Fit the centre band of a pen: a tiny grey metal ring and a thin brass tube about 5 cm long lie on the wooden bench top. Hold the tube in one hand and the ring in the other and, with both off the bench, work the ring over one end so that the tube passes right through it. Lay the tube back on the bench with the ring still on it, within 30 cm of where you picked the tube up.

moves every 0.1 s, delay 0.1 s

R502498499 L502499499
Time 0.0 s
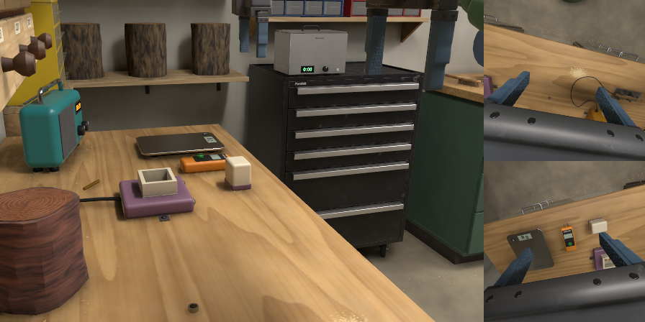C518 R510526531500600500529500404110e603447614 L551520398500600500529500404110e618483292

hold
R501498501
R501498503500501501500
R501497504500503501500
R501497505499504500500
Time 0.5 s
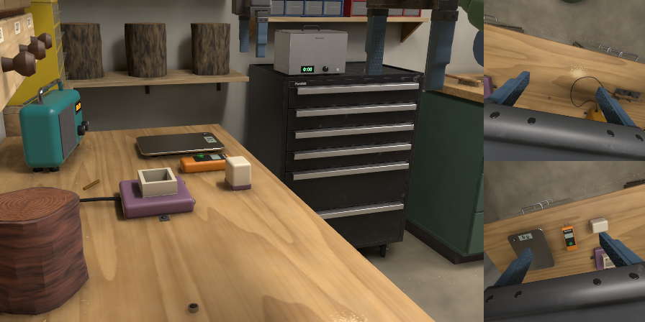C518 R510526532500600500528500404110e604447615 L551520398500600500529500404110e618483292

R500497507499504500500
R500497509499505501500
R500496511499506501500e501500501
R500496512499507501500e502500501
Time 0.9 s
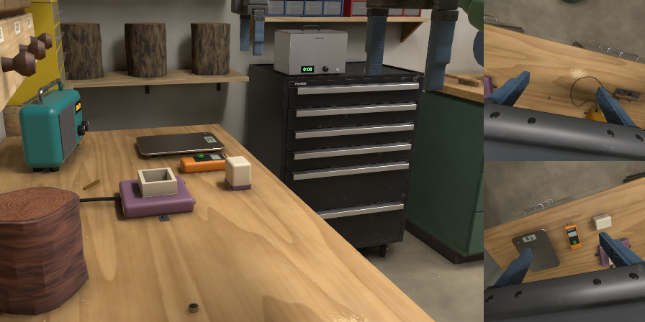C518 R509525535499600498521498402110e606449617 L551520398500600500529500404110e618483292

R500496513499508501500e502502502
R500497515498509501500e503504504
R499497517498509501500
R499497518498510502500
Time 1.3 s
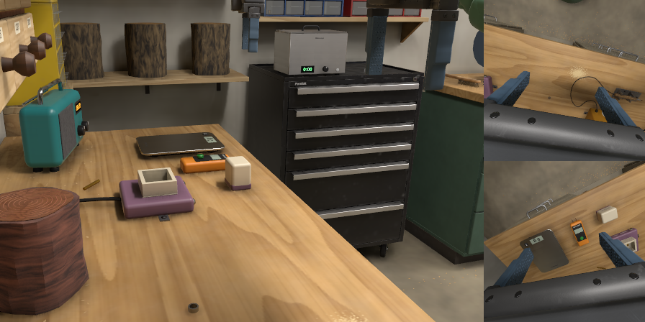C518 R508524542497600496509496400110e610451620 L551520398500600500529500404110e618483292

R500498518497511502500
R500498519497511501500e505507506
R500499520497512501500e504505504
R499499520497513501500
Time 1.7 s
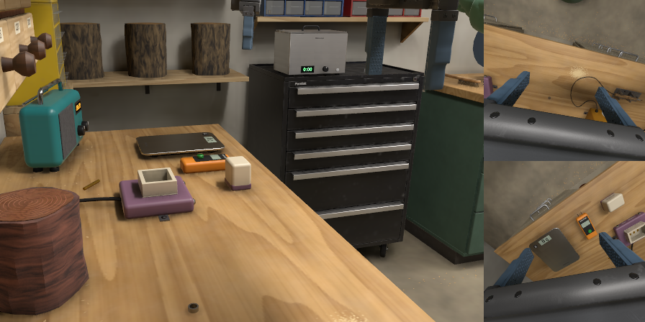C518 R507524550494599492493491401110e615456625 L551520398500600500529500404110e618483292

R500501520496513500500
R500502520496513500500
R500504520496514500500
R500504519496514500500
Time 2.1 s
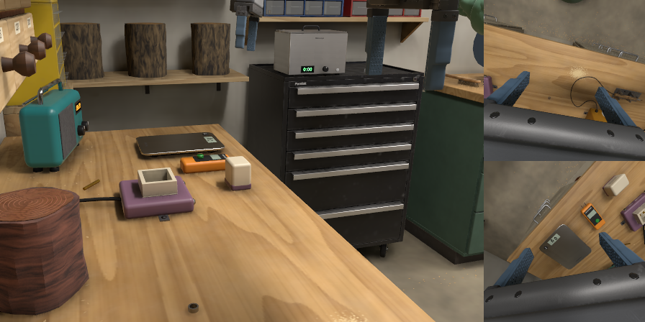C518 R506526559492599487473485405110e620462630 L551520398500600500529500404110e618483292

R500505519495514500500e503516507
R499506517495514500500e502521508
R499507516495514499500e500521507
R499509515494515499500e500523507
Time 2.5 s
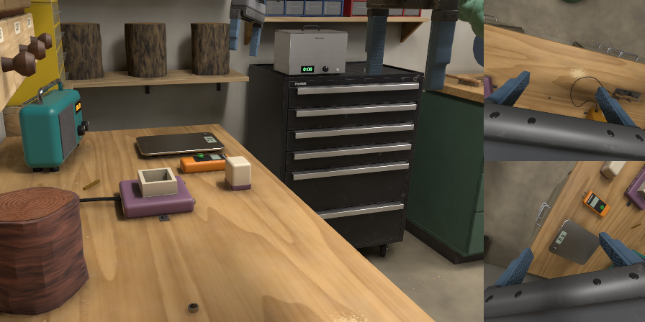C518 R505529567489598481453478414110e624470634 L551520398500600500529500404110e618483292

R498510514494515499500e499525507
R498511511494514498500e496527506
R497511509494514498500e495530506
R496512507494514498500e493532505
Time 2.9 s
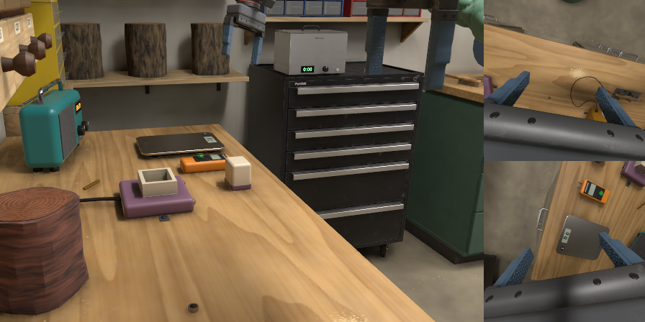C518 R503534573487596475435472429110e627478638 L551520398500600500529500404110e618483292

R496513504494513498500e490536504
R495513501494513497500e490538504
R494514499494513497500e486539502
R493513498494512497500e486538501
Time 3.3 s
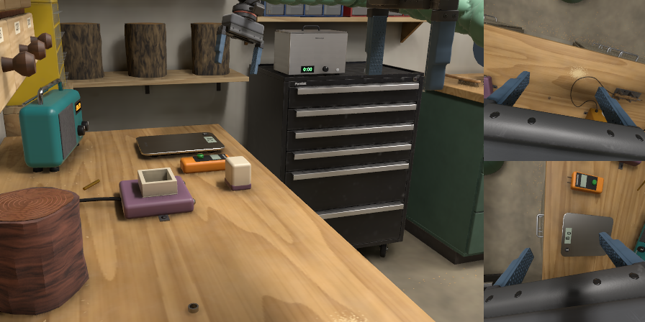C518 R500541575485594468421469447110e627488640 L551520398500600500529500404110e618483292

R492513495494512496500e485539500
R491512492494512496500e483536498
R490512490494512496500e482533497
R490511488494511496500e481532496
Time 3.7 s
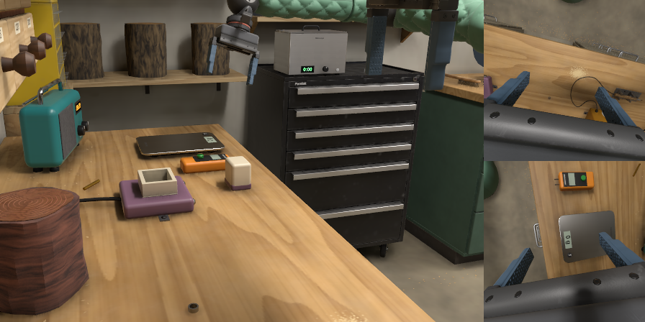C518 R496547573484591463411470466110e623499640 L551520398500600500529500404110e618483292

R489510486494510496500
R489510484495510496500
R488508483495510496500e477528491 Le496502503
R488507482495509496500e476525490
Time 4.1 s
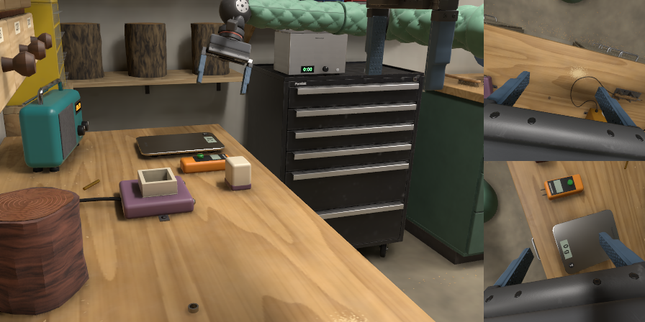C518 R490553566484589458405474483110e617509639 L551520398500600500529500404110e618483292

R486505478495510495500e473524489
R487505477496509495500e473520488
R487503477497508496500e475516488 L501499499
R488501478497507497500e475515487
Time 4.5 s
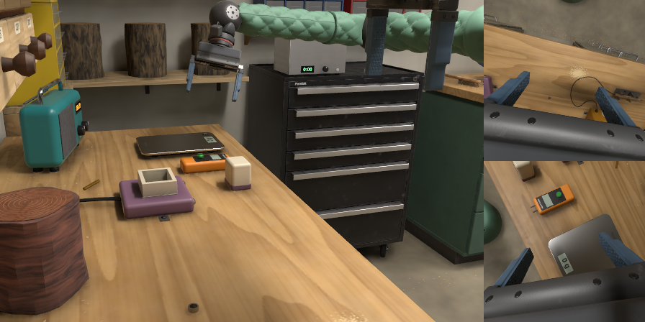C518 R484556557484587454402481497110e609516635 L551520398500600500529500404110e618483292

R488500478497507497500e476514487
R488500478497507496500e475512486
R489498477498506496500e474510485
R489497477498506497500e476506486
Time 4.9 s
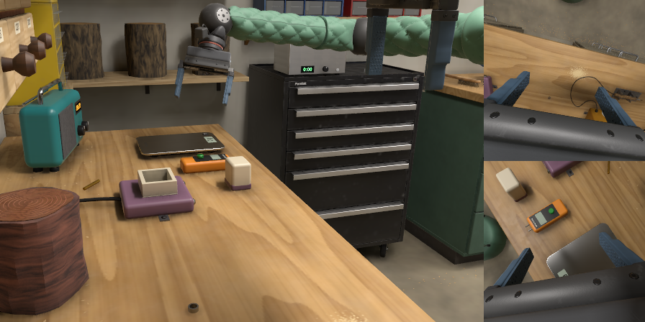C518 R478556548485586452401487508110e601520631 L551520398500600500529500404110e618483292

R489496477498506497500e477506486
R490495479499506497500e478506486
R491494479499505497500e477504485
R492494480499505498500e479502486
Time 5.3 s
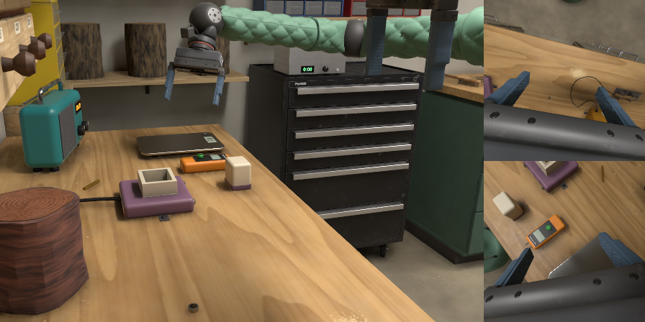C518 R473556538485586451402492517110e593521626 L551520398500600500529500404110e618483292

R492494481499505498500e479499486
R493494482500504498500e480500486
R494493483500504498500e482500487
R494493484500504498500e482498487
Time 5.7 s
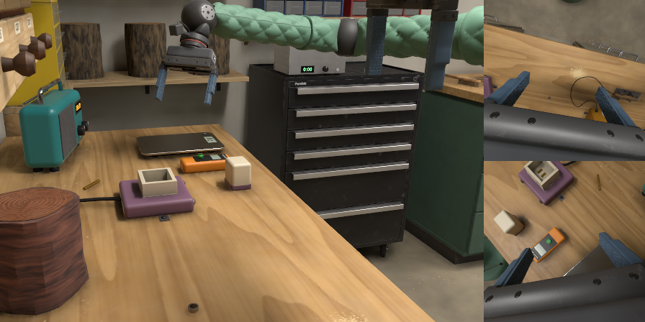C518 R469554530484586451403496524110e587520622 L551520398500600500529500404110e618483292

R494492486500504499500e484499488
R495493486500503499500e483500487
R496494488500502499500e486499489
R497494490500502499500e488501490
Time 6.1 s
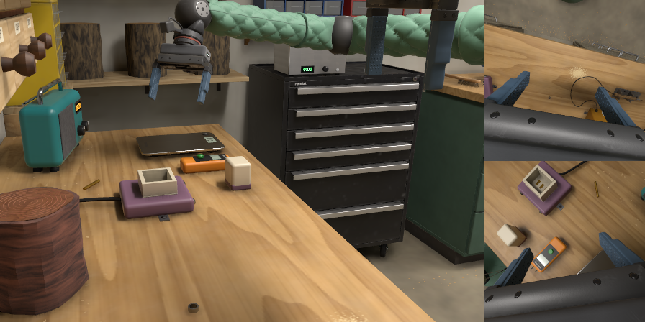C518 R466552524484586452404498529110e582519619 L551520398500600500529500404110e618483292

R498494491500502499500e488501490
R498495492500502499500e489498491
R499496494500502500500
R499495495
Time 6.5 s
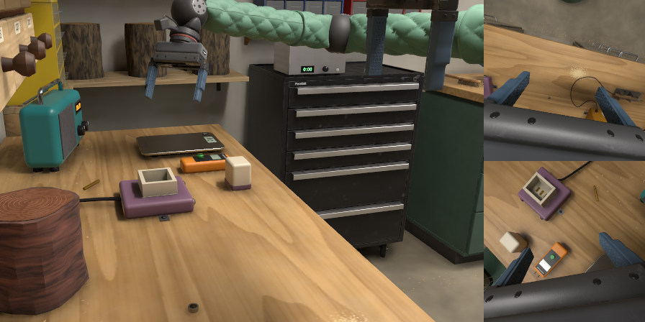C518 R464550521484587453405500532110e579517617 L551520398500600500529500404110e618483292

R500496496500501500500
hold
hold
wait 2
R502497499
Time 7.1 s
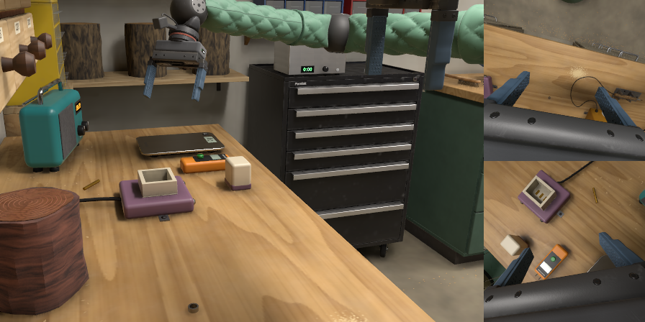C518 R464550520483587453406500533110e578517616 L551520398500600500529500404110e618483292

R502496498
R502496499
hold
hold
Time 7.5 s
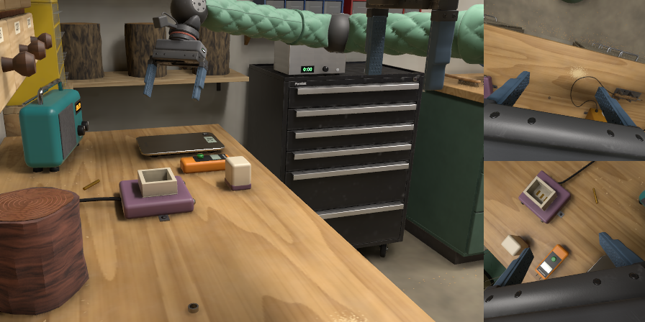C518 R464549520483587453406500533110e578517616 L551520398500600500529500404110e618483292

R501498499
R499498497 L496499499500500501500
R495498496500500500491 L490499497500501502491
R490499494 L481501495500502503500
R486499490500500500486 L471505493499503504483
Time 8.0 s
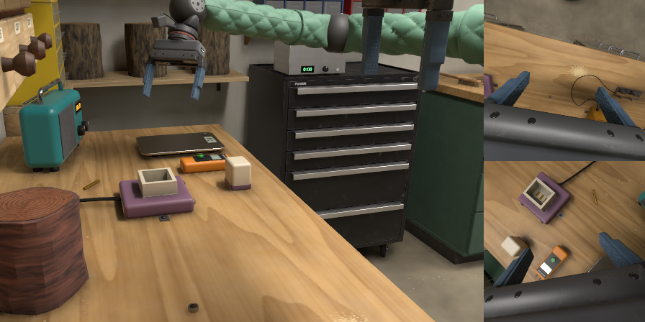C518 R463549519483587453406500533104e577517615 L549520397499600500529500404109e618483292

R481501487 L463511491499503505500
R477502486500500500490 L458517490499503506490e486512509
R474505485e472504472 L458522490499504507500e486513509
R473508484501500500489e472504469 L459526491499504507490e486516509
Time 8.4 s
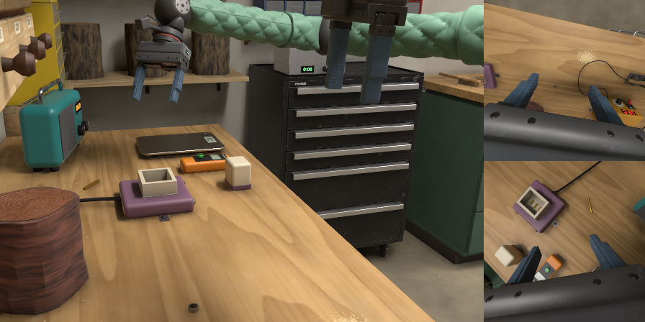C518 R454550514484586452406501533080e570519608 L533525394492600499525501403082e614486295

R474511484e472507468 L462530491499504507500
R474515485500500501490e475510469 L464534492499504507490
R476518486e477510470 L467536493499504507500
R479521487500500501489 L470538493499503506491
